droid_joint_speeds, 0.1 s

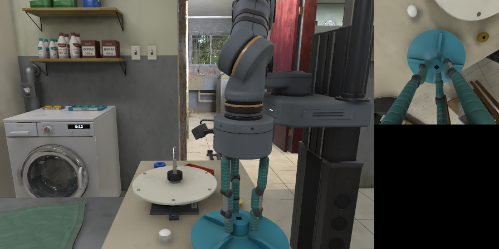R joints -20 -54 59 66 -17 65 -130, 338 506 66, -1 -1 -100, 11 -99 1, 38. Torso joints 814. Camera 435 942 350, 0 -98 -22, -100 0 -1

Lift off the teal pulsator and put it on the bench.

[0.00, 0.01, 0.18, -0.03, 0.06, -0.18, 0.05, 1.00, 0.000]
